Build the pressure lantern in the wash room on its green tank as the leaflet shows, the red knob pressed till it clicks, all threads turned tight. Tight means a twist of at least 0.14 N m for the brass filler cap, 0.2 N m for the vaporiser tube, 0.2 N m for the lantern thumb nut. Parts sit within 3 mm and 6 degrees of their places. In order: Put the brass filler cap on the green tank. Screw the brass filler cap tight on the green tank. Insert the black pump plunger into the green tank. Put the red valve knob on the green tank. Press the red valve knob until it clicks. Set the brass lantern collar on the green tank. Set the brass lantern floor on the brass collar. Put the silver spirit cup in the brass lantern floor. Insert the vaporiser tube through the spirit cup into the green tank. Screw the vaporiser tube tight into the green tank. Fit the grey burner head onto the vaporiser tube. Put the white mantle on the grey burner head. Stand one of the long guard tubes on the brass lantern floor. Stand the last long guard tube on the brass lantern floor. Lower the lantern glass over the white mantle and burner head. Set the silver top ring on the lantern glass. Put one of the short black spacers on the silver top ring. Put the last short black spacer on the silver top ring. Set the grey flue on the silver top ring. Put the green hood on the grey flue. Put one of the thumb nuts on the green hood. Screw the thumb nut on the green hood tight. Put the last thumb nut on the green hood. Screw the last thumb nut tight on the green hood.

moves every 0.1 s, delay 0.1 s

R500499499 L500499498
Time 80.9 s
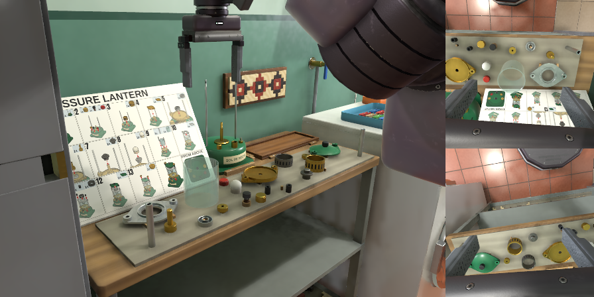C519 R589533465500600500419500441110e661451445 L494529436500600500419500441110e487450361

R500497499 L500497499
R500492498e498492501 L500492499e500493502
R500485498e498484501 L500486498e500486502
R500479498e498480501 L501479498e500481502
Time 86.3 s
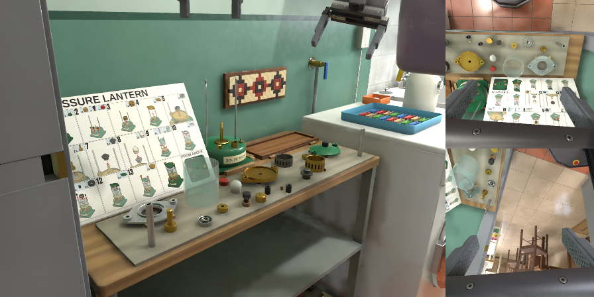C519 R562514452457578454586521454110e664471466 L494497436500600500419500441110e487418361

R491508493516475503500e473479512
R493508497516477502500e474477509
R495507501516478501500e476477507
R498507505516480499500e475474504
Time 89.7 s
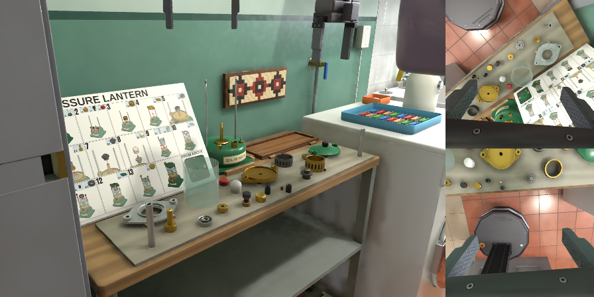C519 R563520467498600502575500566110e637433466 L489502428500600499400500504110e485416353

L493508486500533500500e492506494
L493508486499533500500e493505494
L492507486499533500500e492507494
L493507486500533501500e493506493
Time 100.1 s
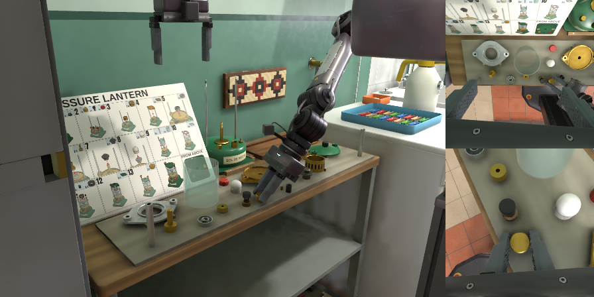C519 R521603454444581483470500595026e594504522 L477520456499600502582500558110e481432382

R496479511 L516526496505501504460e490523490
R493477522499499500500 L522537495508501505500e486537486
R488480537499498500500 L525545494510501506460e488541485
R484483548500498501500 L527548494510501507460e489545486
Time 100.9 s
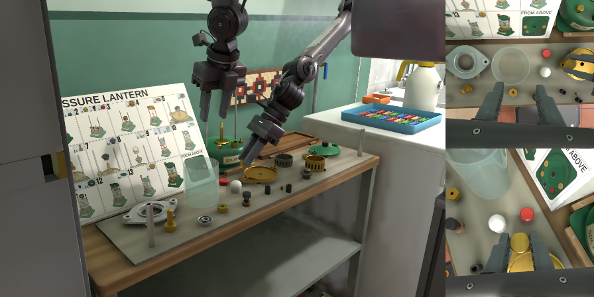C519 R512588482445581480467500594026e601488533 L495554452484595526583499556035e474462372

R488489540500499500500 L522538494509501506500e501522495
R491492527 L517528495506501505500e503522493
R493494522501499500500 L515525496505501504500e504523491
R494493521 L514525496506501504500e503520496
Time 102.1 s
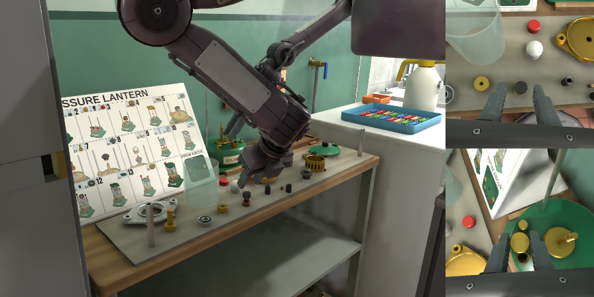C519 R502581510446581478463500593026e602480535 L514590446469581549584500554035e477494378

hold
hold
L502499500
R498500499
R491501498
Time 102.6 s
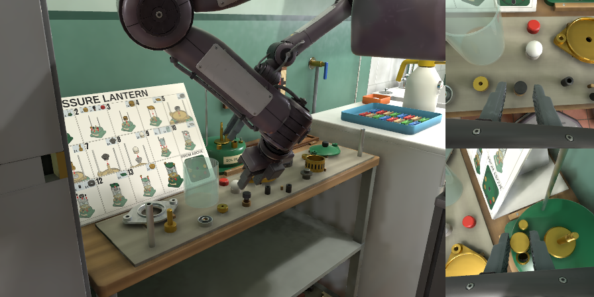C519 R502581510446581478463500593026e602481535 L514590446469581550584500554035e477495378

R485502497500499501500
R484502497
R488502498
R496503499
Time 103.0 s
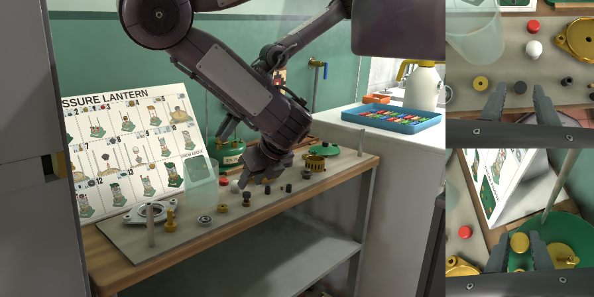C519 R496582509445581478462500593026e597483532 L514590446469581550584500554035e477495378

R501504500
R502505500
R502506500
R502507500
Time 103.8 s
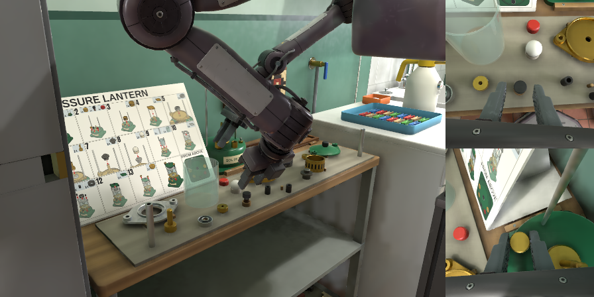C519 R495586508445581478462500593025e595486530 L514590446469581550584500554035e477494378

R501502501500518500500 L499504505e502503498
R501502502500537499500 L497509509e503506497
R501502503500547499500 L498512507e505509497
R501502503500552500500 L500513504e505510497
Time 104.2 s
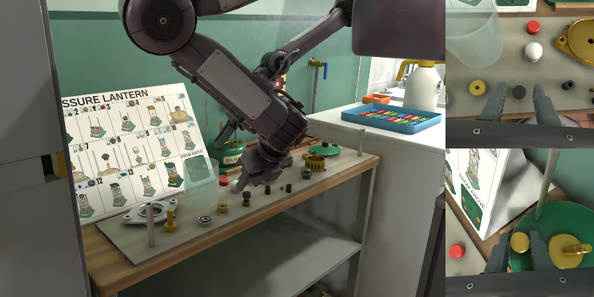C519 R495586509441581499498500600025e596488531 L513593449468581550584500554035e477496378

R502502502500555500500 L501513502e505510498
R502502501499551500500 L501511500e504508499
R501501500499531500500e492534473 L501506499e502504500
R501501499e509529486 L501502500e501501500
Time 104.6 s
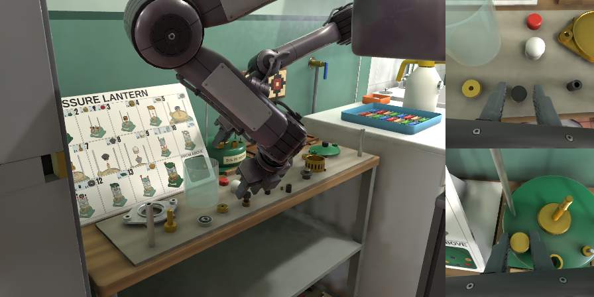C519 R495586510457581540567499574025e590501521 L513598449468581550584500554035e479500377

R501501499499502501500e515524493
Re515523492
Re515522491
R501501500500502500500e512521489 L501499499500500500480
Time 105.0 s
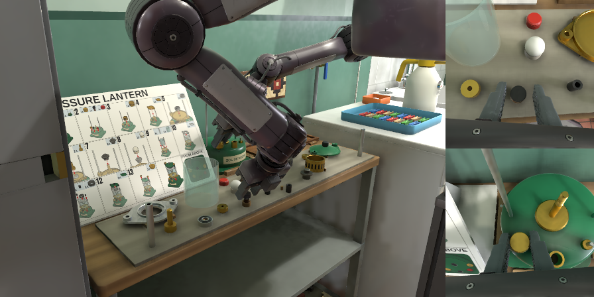C519 R495586510458581542570500571025e595512516 L513599450469581550584500554035e480501377

R501501501500521500500e496521474
R502501502500542500500
R502501501500548500500
R503501500500543500510
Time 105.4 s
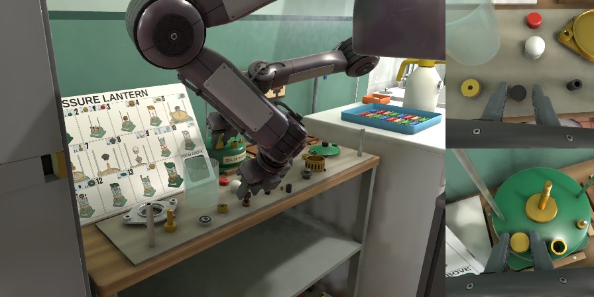C519 R496586511479581555593499537025e593521505 L513599449469581550584500554025e480500377

R503501499499527501509
R502501499499509501500
R501501500500487501500
R499500501500468501500
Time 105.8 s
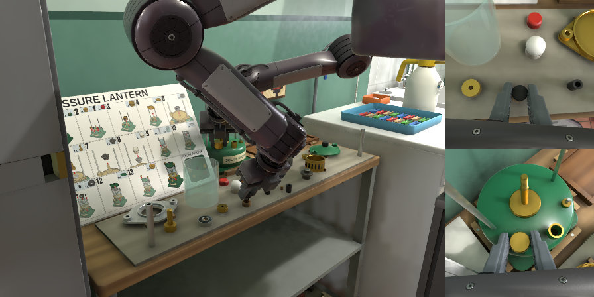C519 R496586511498581559600499505028e583520494 L513599449469581550584499554020e480500377

R499498501500455501500 L501500500500500501500
R499498499500448500500e534488550
R500499498499446500500
R500499497499445500500
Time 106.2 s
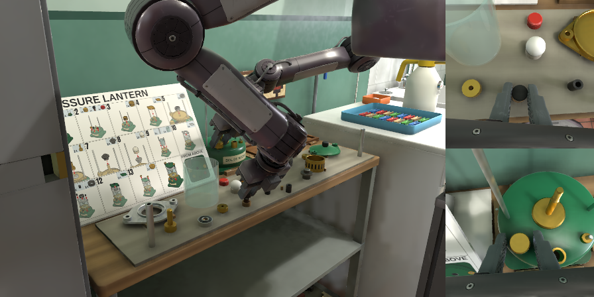C519 R495587511463580547578499563034e597519511 L513599449468581550584500554020e480501377

R500499497500445500500
R500499497500445500500
R500498497499450500500
R501497498499457500486
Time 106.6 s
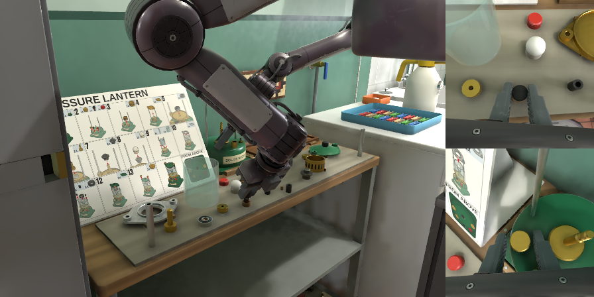C519 R495587509441581504506499600034e605506527 L513599449468581550584500554020e480501377

R501497499499473501500
hold
R501499500500513500500
R501499501501532500500
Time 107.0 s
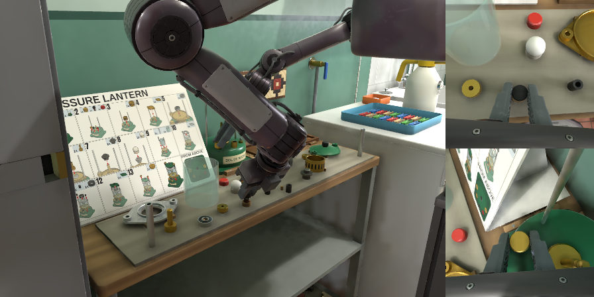C519 R495587509445581479465500594026e603500529 L513599449468581550584500554020e480501377

R500500502500545500500
R501500502500552500500e496528480
R501500502500555500500
R501500502499555501500
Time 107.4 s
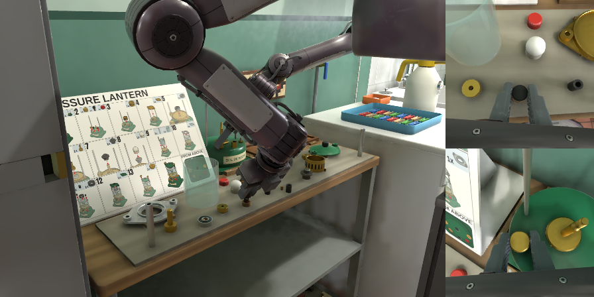C519 R495587510445581522536499593026e605509525 L513599449468581550584500554020e480501377

R501499503499556501500
R502499503500555501500
R502499502500550501500
R503499502500544501510
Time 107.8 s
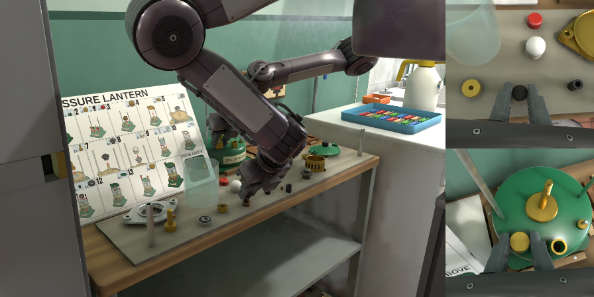C519 R496587510478581555593499537026e593520506 L513599449468581550584500554020e480501377

R503500501500528501508
hold
R501499501500488501500
R499499501500468501500
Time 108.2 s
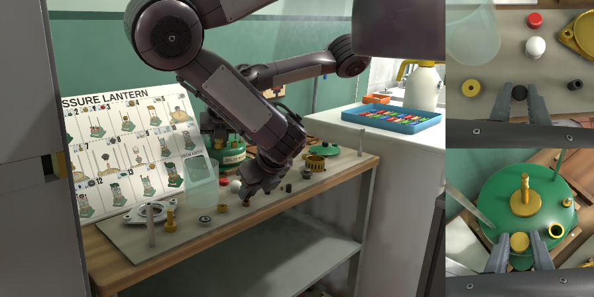C519 R496587510495581559600500508030e583520494 L513599449468581550584500554019e480501377

R499499501500455500500e534499543
R500499499500449500500
R500499497500446500500
R500499497499445500500
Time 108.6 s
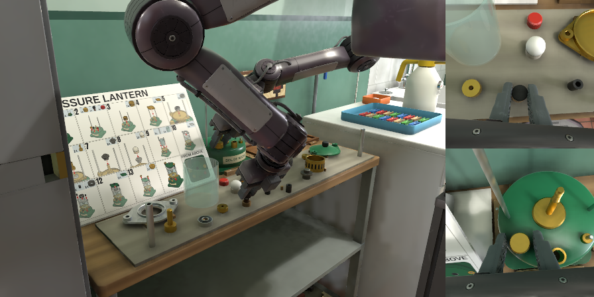C519 R495587510459580543571499571034e597519511 L513599449468581550584500554019e480501377

R500499497499445500500
R500499497499446500500
R500498498499451501500
R501498499499458501487
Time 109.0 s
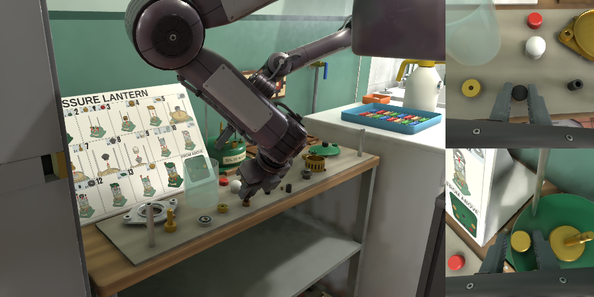C519 R495587509442581498496499600034e605505527 L513599449468581550584500554019e480501377

R501498500500473501500
R501498499500491500500
R500498499500513500500
R500498501500532500500
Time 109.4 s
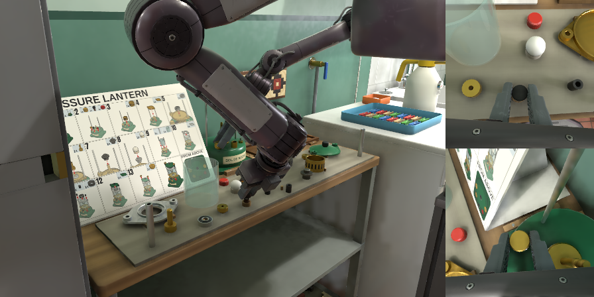C519 R495587509445581480465500594026e602499529 L513599449468581550584500554019e480501377

R500499502500545500500
R500499502500552501500e497529480
R500499503500555501500
R500499503499556501500
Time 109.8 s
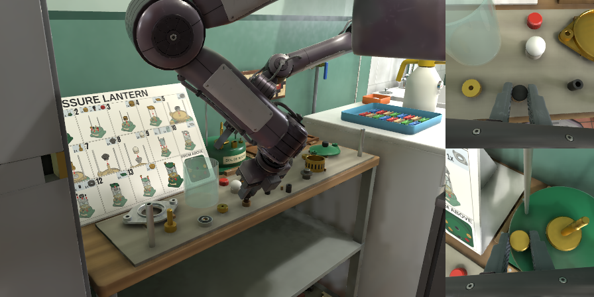C519 R495587510445581522536499593026e604508525 L513599449468581550584500554019e480501377

R501498503500556501500
R501498504500555501500
R502498503500551501500
R503499503500544501510
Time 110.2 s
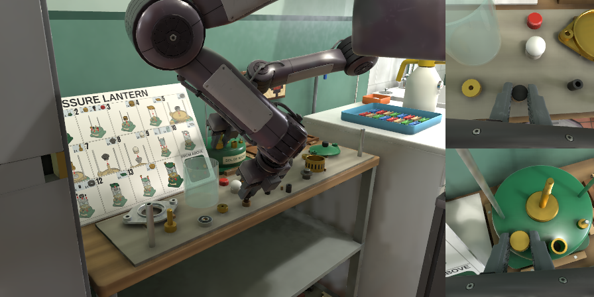C519 R496587510479581555593499538026e592520505 L513599449468581550584500554019e480501377

R503499502501528501509
R502499502501512501500
hold
hold
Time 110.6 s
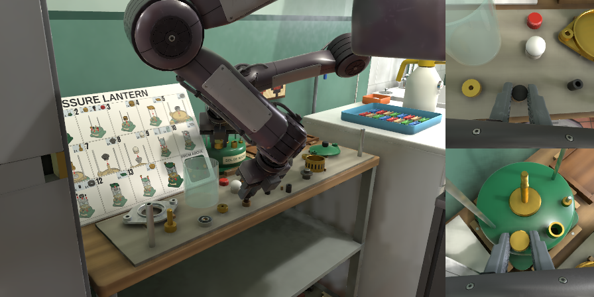C519 R496587510498581559600499504028e583519493 L513599449468581550584500554019e480501377

hold
hold
hold
hold
R501499500500484500500
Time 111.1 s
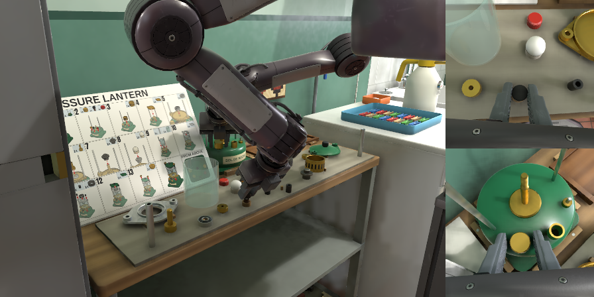C519 R496587511498581559600500504034e583519493 L513599449468581550584500554019e480501377

R499499500500467500500
R500499501500455500500e534499544
R499498499499448500500
R500500497499446500500
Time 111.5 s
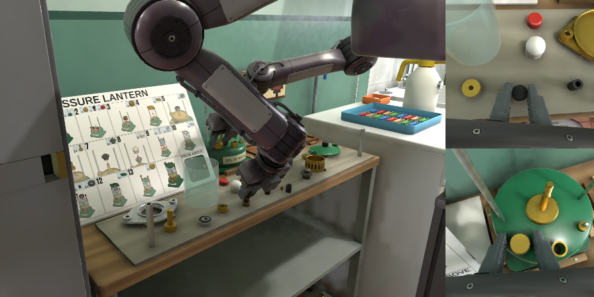C519 R495587511468580550584499554034e593520506 L513599449468581550584500554019e480501377

R500500497500445500500
R500499497499445500500
R500498496499446500500
R500498497499452501500
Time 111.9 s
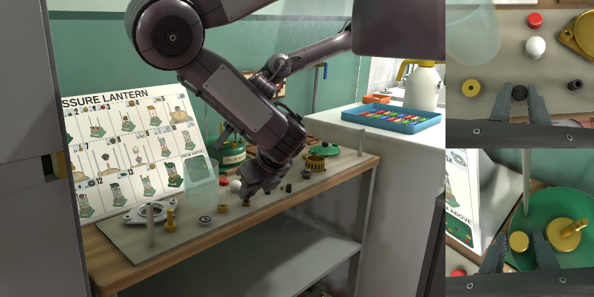C519 R495587510443581516526499597034e604507525 L513599449468581550584500554019e480501377

R501498498499461501486
R501498499500476500500
R500498500500493500500
R501499500500514500500
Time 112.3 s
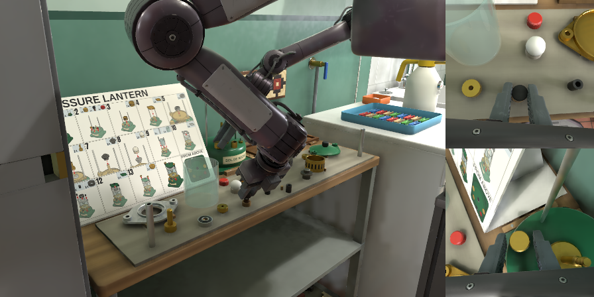C519 R495587509444581482469500595034e602499529 L513599449468581550584500554019e480501377

R501499501500532500500
R501500502500544500500
R501500503500552500500
R501500503500555500500e484533468
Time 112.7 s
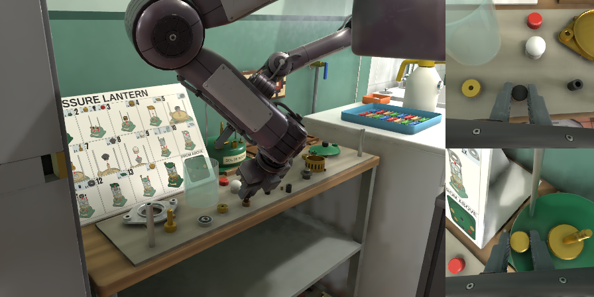C519 R495587509442581506510500600026e604504527 L513599449468581550584500554019e480501377

R501499503500555501500
R501499503500555501500
R502499503500554501500
R503499502500549501500
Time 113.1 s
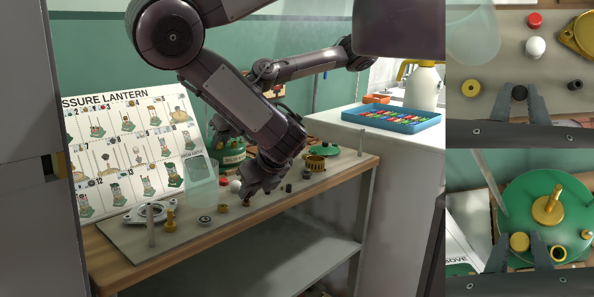C519 R495587510470581551586499551026e595518510 L513599449468581550584500554019e480501377

R503499502500540501510
R503500501500524501508
R502500501500507501500
R501499501500487501500
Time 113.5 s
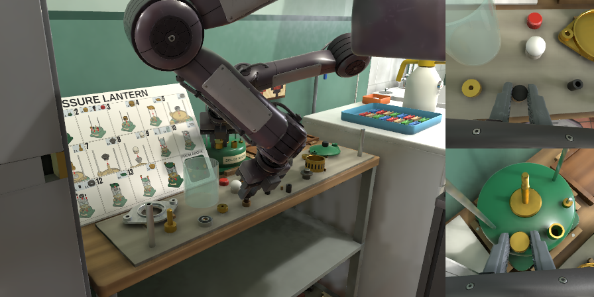C519 R496587510497581559600499505034e583519494 L513599449469581550584500554019e480501377

R499498500500469501500
R499499500500456500500
R499499499500448500500e532485551
R500500498500446500500
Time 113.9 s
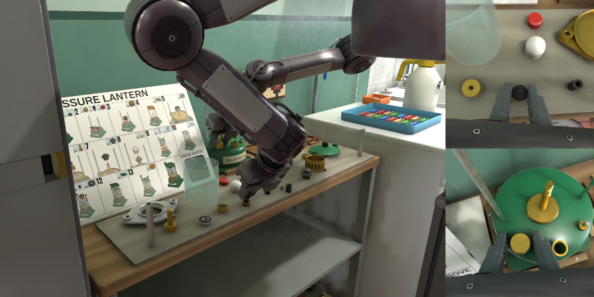C519 R495587511468580550584500554034e592519506 L513599449468581550584500554019e480501377

R500500497500445500500
R499499497499445500500e519468534
R500499497499446500500
R501498497500452500500
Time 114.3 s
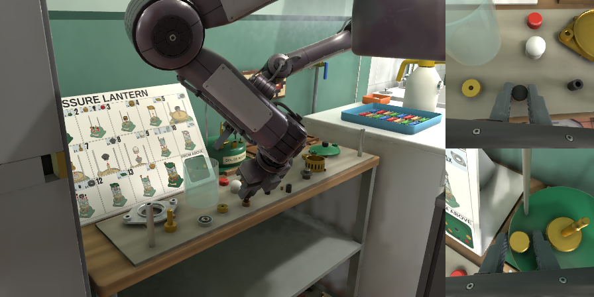C519 R495587510443581516527499596034e603507526 L513599449468581550584500554019e480501377

R500497498500461501487
R500498499499476501500
R500498500499493500500
R501499501500514500500
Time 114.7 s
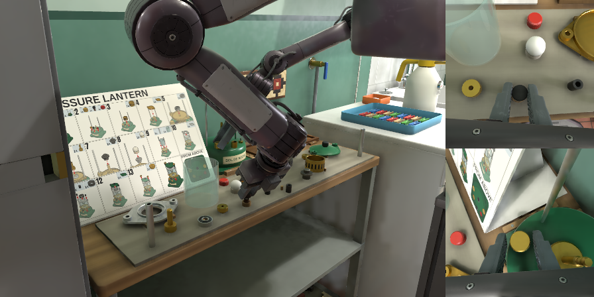C519 R495587509444581482469500595034e602499530 L513599449468581550584500554019e480501377

R500499502500532500500
R501500502500544500500
R501500502500551500500
R501500503500555500500
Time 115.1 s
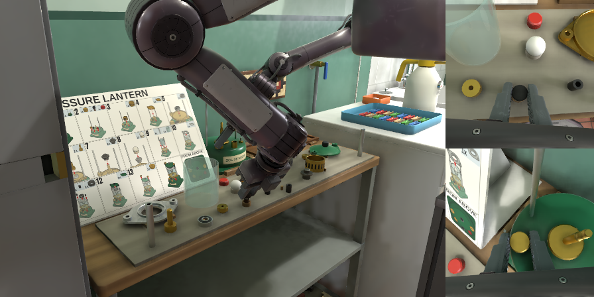C519 R495587509442581512520499598025e604504528 L513599449468581550584500554019e480501377

R501500503500556500500
R501500503500555501500
R502500502500554501500
R503500502500549501500
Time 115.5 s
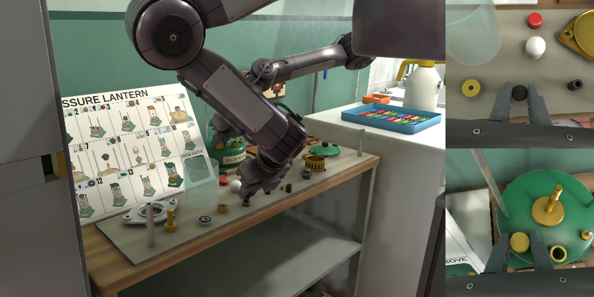C519 R495587510465581548580499560025e594517511 L513599449468581550584500554019e480501377

R503500501500540501510
R503500501500524501509
R502500501500507501500
R501500501499487501500
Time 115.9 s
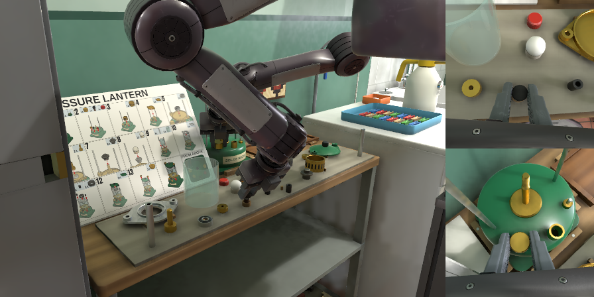C519 R496587510497580559600499506025e582519494 L513599449469581550584500554019e480501377

R500500501500469501500
R499499501500456501500e533497545
R499499498500448500500
R500499497500446500500
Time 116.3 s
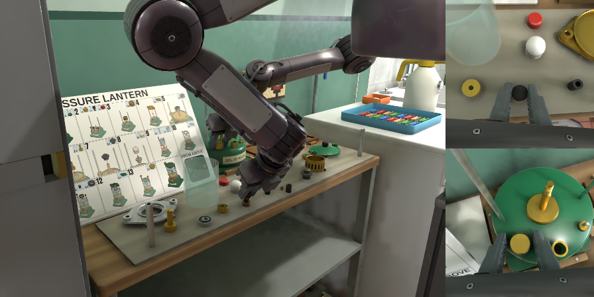C519 R495587511468580550584500554034e592519506 L513599449468581550584500554019e480501377

R500500497500445500500
R500500497499445500500e519469534
R500499497499446500500
R501498498499452501500
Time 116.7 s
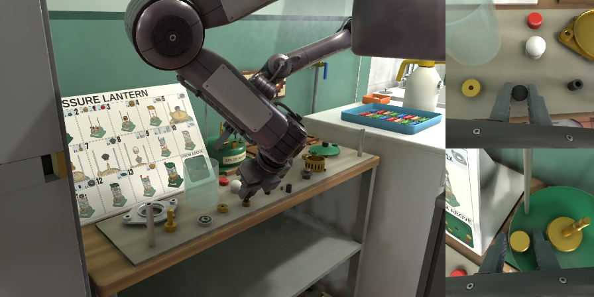C519 R495588509442581510516499599034e603506526 L513599449468581550584500554019e480501377

R500497499500461501486
R500497500500476500500
R500498500500493500500
R501500500500514500500
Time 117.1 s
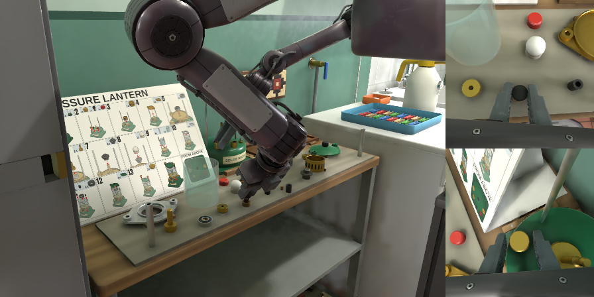C519 R495587509444581482468500595034e602498530 L513599449468581550584500554019e480501377

R501499501500532500500
R501499502500545500500
R501499503500552501500
R501499503500554501500
